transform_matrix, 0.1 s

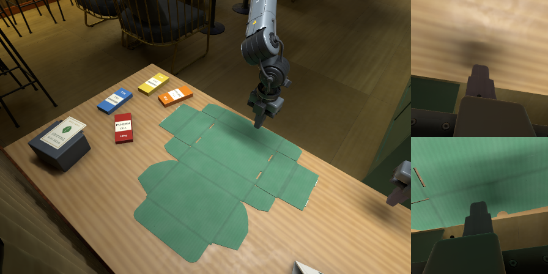R 387 -212 70, 0 0 -100, 0 -100 0, 0. L 386 217 70, 0 0 -100, 0 -100 0, 0. Base. Camera 966 -11 678, -52 -38 -77, -63 78 5
right matrix: 1.000 0.000 -0.002 0.387 0.000 -1.000 0.000 -0.212 -0.002 0.000 -1.000 0.070; gripper: 0.000
left matrix: 1.000 -0.004 0.001 0.386 -0.004 -1.000 0.002 0.217 0.001 -0.002 -1.000 0.070; gripper: 0.000
base: 0.000 0.000 0.000

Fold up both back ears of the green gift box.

right matrix: 1.000 0.000 -0.001 0.388 0.000 -1.000 -0.003 -0.214 -0.001 0.003 -1.000 0.071
left matrix: 1.000 -0.003 0.002 0.387 -0.003 -1.000 0.001 0.215 0.002 -0.001 -1.000 0.070
base: 0.012 -0.016 0.005
